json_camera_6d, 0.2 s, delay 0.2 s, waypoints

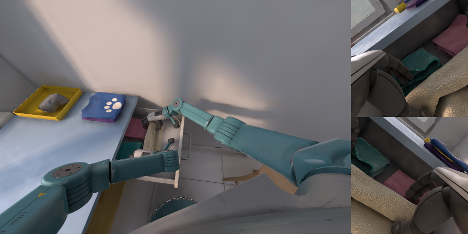R -135 61 721, -29 64 71, -95 -23 -19, 54, tips 15 12 124, 21 82 125, 4 81 125. L -155 198 624, -18 40 90, 97 21 11, 61, tips 15 -6 124, 21 -81 125, 5 -82 125. Base. Head -20 54. Camera 1247, 0 -58 -81
{"right": {"position": [-0.135, 0.061, 0.721], "rotation": [-0.038, 0.730, -0.682, -0.955, -0.228, -0.191], "gripper": 0.054, "thumb": [0.015, 0.012, 0.124], "index": [0.021, 0.082, 0.125], "middle": [0.004, 0.081, 0.125]}, "left": {"position": [-0.155, 0.198, 0.624], "rotation": [0.144, -0.891, 0.430, 0.972, 0.208, 0.107], "gripper": 0.061, "thumb": [0.015, -0.006, 0.124], "index": [0.021, -0.081, 0.125], "middle": [0.005, -0.082, 0.125]}, "base": [0.000, 0.000, 0.000], "head": [-0.351, 0.951]}

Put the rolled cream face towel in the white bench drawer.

{"right": {"position": [-0.135, 0.061, 0.721], "rotation": [-0.044, 0.727, -0.686, -0.966, -0.205, -0.155], "gripper": 0.055, "thumb": [0.015, 0.012, 0.124], "index": [0.021, 0.082, 0.125], "middle": [0.004, 0.082, 0.125]}, "left": {"position": [-0.155, 0.197, 0.623], "rotation": [0.140, -0.890, 0.435, 0.978, 0.194, 0.083], "gripper": 0.056, "thumb": [0.015, -0.011, 0.125], "index": [0.021, -0.082, 0.126], "middle": [0.005, -0.082, 0.125]}, "base": [0.000, 0.000, 0.000], "head": [-0.341, 0.945]}
